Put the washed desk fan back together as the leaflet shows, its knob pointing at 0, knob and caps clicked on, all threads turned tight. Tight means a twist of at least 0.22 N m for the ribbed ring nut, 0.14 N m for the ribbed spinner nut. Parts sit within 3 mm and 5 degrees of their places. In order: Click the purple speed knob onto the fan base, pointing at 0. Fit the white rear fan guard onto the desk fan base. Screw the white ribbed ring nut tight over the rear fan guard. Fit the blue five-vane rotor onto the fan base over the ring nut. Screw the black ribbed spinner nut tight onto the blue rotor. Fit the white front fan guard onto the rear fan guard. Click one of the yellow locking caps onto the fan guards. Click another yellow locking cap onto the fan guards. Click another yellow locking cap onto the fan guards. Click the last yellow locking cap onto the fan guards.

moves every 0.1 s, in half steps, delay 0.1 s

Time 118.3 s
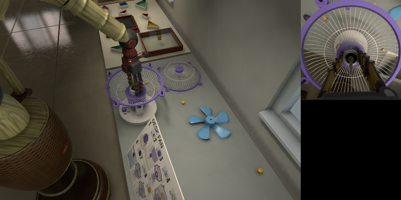C549 R470684435499600499563500422055e403541402

hold
R498496502500500500514
hold
hold
R498496502502500498500
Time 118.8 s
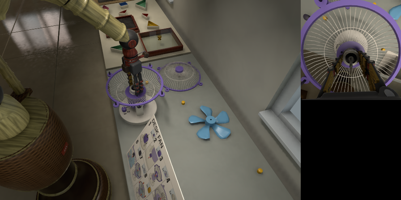C549 R470685435498600499563500422055e403541402

hold
hold
hold
hold
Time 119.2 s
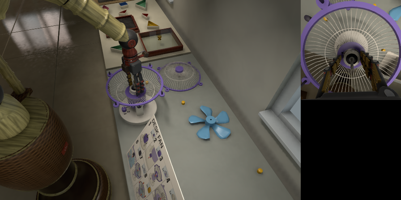C549 R470684435499600500563500422069e403541402

R498496498500486500500
R496494498500464500500
R496494496500432500500
R496496496500400500500
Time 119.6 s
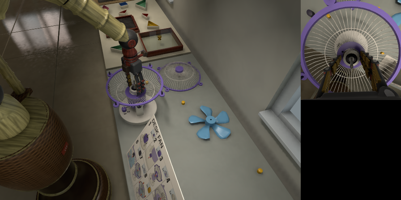C549 R470684435499600500571500429069e403541402

R498496498500380500500
R500496498500372500500
R500496498500372500500
R498496498500372500500
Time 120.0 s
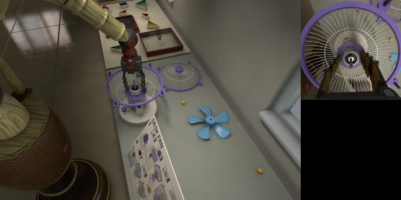C549 R470684435499600499600501510069e402541402

R498496498500372500500
R496496498500372500500
R498496498500372500500
R498496498500372500500
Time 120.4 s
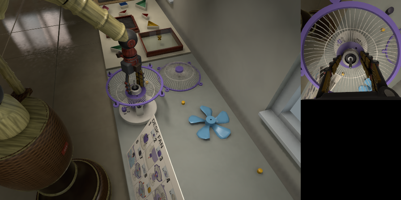C549 R469684435500600500555501584069e402541402

R498496498500372500500
R498496498500372500500
R498496498500372500500
R498496498500374500500
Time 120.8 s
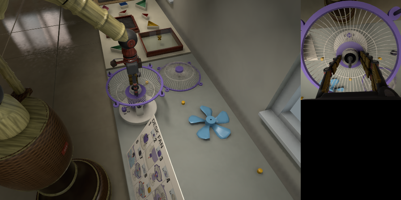C549 R470684435500600500469500595069e402540402

R498498498500374500500
R498496498500372500500
R498496498500372500500
R498496498500372500500
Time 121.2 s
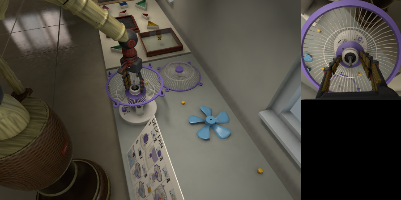C549 R469684435499600500411499546069e402541402

R498498498500372500500
R498498498500372500500
R498496498500372500500
R498496498502372500500
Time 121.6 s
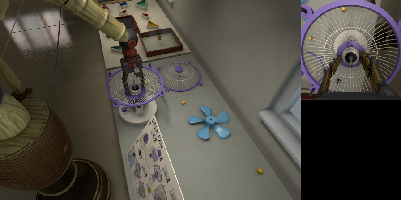C549 R469684435499600500408499460069e402541402

R498496498502372500500
R498496496500372500500
R498496498500386498500
R498496498500410500500
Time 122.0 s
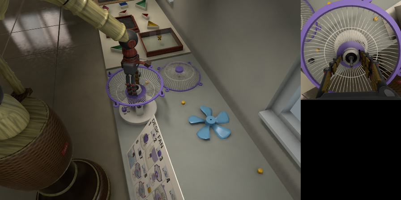C549 R469684435499600499484499401069e402541402

R498496498500442500474
R498496498500472500500
hold
hold
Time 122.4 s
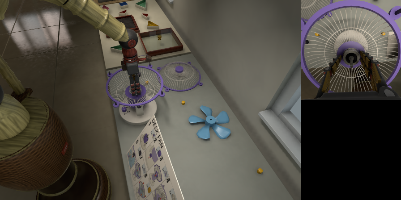C549 R470684435499600499520500402069e402541402

hold
hold
hold
hold
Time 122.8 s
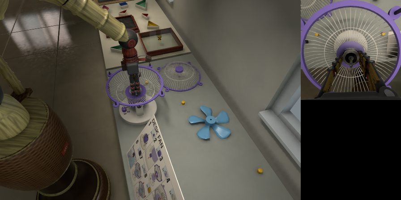C549 R470684435499600499519499402056e402541402

R496498500502514500500
R496498500502538500500
R496498500502570500500
R496498500502600500500
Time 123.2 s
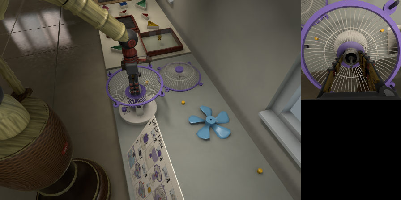C549 R470684435499600499503499400055e402541402

R496498500502622500500
R496498500502630500500
R496498500502630500500
R496498500500628500500
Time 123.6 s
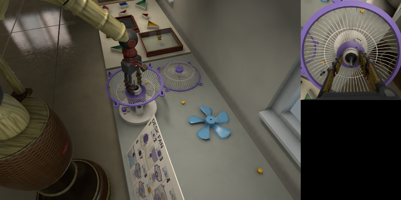C549 R470684435499600500429499430055e402541402

R496498500500630500500
R494498501502630498500
R494498501502630498500
R494498501502630498500
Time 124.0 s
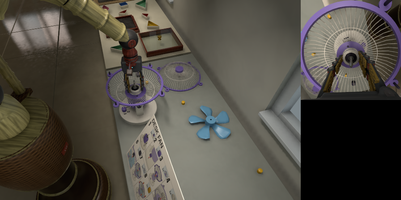C549 R470684435499600499400499500055e402541402

R494498501500630498500
R494498503500630498500
R494498503500630500500
R494498503500630500500
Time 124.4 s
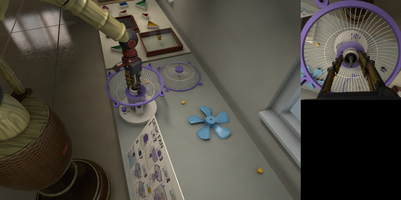C549 R470684435499600500446500584055e402541402

R496498502500628500500
R496498502500628500500
R496498502500630500500
R496498502500630500500
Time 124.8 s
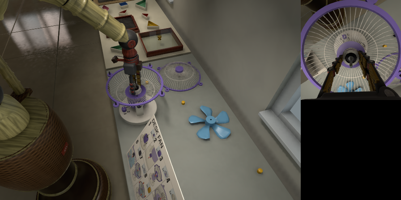C549 R470684434499600500521500598055e402541402

R496498502500630500500
R496498502500630500500
R496496502500630500500
R496496502500630500500
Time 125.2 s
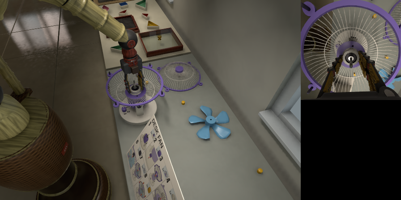C549 R470684434500600499594500535055e402541402

R496496502502630500500
R496496502502630500500
R498496502502616500500
R498496502502592500500
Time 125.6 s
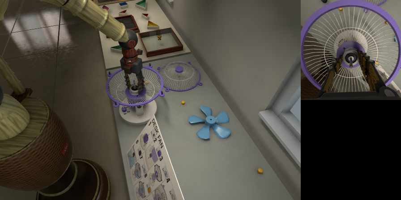C549 R470684434499600499586500449055e402541402

R498496502502560500500
hold
R498496502502510500500
hold
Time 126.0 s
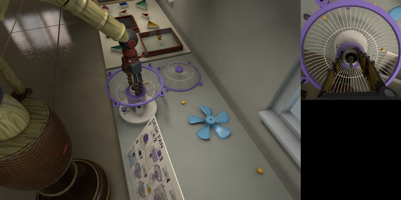C549 R470685435499600499563500423055e402541402

hold
R498496500502500500514
Re517498508
hold
hold
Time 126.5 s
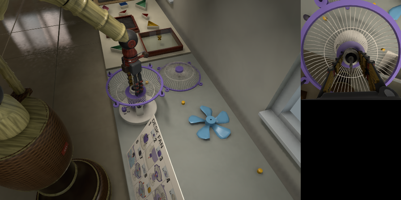C549 R470685435499600499563500422055e402541402

hold
hold
hold
hold
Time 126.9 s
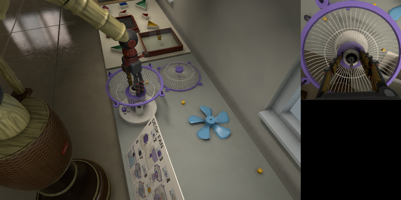C549 R470684435499600500563500422069e403541402

R496498498500496500500
R496498498500474500500
R498496498500448500500
R498496498500414500500
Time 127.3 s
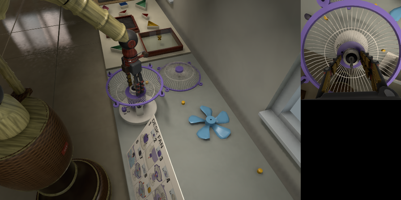C549 R469685435499600500564500424069e403541402

R498496498500390500500
R498496498500376500500
R498496498500372500500
R498496498500372500500
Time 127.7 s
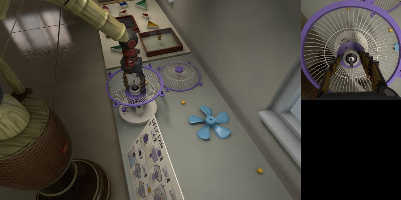C549 R470685435499600499599501487069e403541402

R498496498500372500500
R498496498502372500500
R498496498500372500500
R498496498500372500500
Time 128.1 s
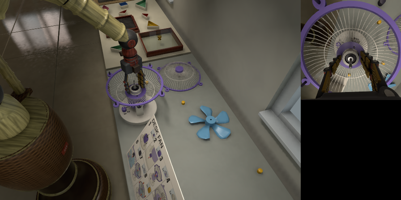C549 R470685435499600500572501569069e402541402

R498496498500372500500
R498496498500372500500
R498496498500372500500
R498496498500372500500
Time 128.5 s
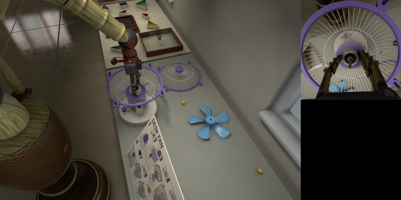C549 R469685435499600500491500600069e402541402

R498496498500372500500
R498496498500372500500
R498496498500372500500
R498498498500374500500
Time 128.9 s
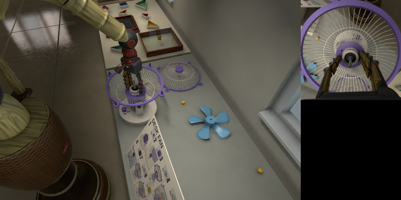C549 R469684435499600500417500556069e402541402

R498498498500374500500
R498496498500372500500
R498496498500372500500
R498496498502372500500
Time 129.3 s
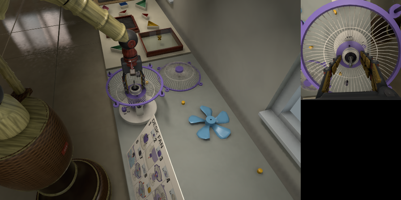C549 R469685435499600500404499471069e403541402

R498496498502372500500
R498496496500372500500
R498496496500376500500
R498496498500398500500
